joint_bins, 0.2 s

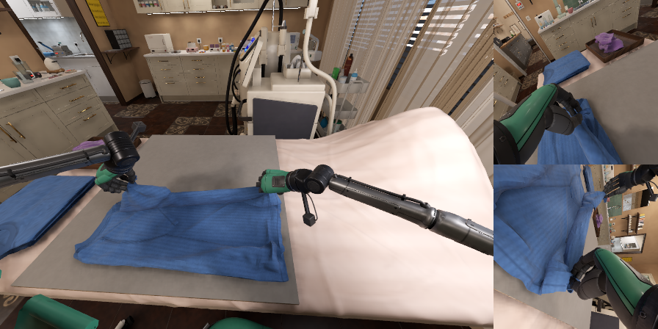R joints 73 31 -88 94 72 -31 -50, 532 57 860, 56 14 -82, -19 98 4, 3, tips 16 42 121, 21 60 124, 4 60 124, -13 58 122, -28 59 109. L joints 90 92 -97 120 45 -97 136, 394 510 934, 24 10 -97, 20 -98 -6, 1, tips 16 -41 122, 21 -57 125, 4 -57 124, -13 -53 122, -28 -55 109. Torso joints 263. Base. Head 15 35. Camera 131 23 1325, 73 21 -65, 26 -97 -3

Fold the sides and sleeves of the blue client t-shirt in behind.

130 122 130 116 139 127 116 0 128 128 128 128 128 128 128 128 128 128 128 128 128 128 128 129 113 134 108 132 128 120 0 128 128 128 128 128 128 128 128 128 128 128 128 128 128 128 128 128 128 128 128 128
